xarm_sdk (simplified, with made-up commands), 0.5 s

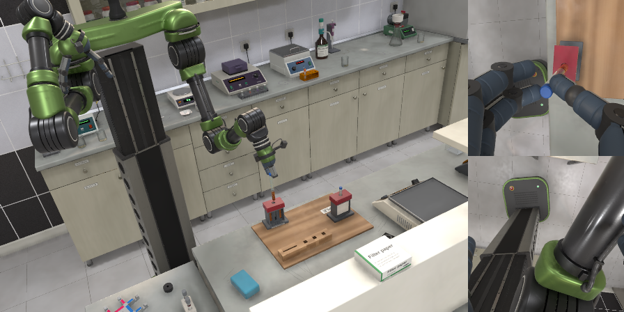R 250 -230 1628, 6 0 -100, 2 -100 0, 126, tips 0 -75 146, 12 74 147, -12 74 147. L 537 237 1176, -18 31 -93, 91 -32 -28, 8, tips 0 12 145, 12 -18 146, -12 -10 146. Base. Camera 1487 -518 1995, -72 46 -51, 59 79 -13
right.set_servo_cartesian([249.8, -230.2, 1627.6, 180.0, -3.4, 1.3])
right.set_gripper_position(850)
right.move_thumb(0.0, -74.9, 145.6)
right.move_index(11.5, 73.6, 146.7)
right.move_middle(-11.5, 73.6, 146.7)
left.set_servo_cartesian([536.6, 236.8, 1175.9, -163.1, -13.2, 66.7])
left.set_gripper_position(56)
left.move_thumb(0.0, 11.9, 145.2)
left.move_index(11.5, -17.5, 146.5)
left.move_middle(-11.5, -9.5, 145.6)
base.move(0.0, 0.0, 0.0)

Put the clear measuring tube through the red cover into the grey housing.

right.set_servo_cartesian([249.7, -230.1, 1627.6, 180.0, -3.4, 1.3])
left.set_servo_cartesian([534.0, 236.5, 1166.5, -163.1, -13.1, 66.7])
left.set_gripper_position(0)
left.move_thumb(0.0, 5.5, 142.7)
left.move_index(11.5, -17.8, 146.9)
left.move_middle(-11.5, -2.9, 143.0)
